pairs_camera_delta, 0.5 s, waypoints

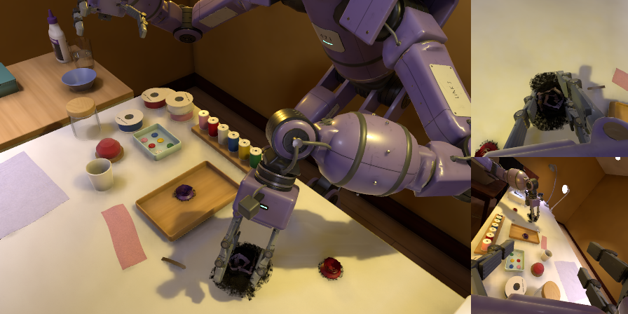R -284 -299 987, 26 79 -55, -87 -5 -49, 128. L 9 189 721, -31 91 29, -92 -36 14, 43. Camera 1417, 0 -75 -66

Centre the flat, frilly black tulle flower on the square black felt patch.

R: position x=+0 y=+0 z=+0 grip=+1 | L: position x=-2 y=+21 z=+19 rotation rx=+0.0 ry=-0.2 rz=+1.0 grip=+37
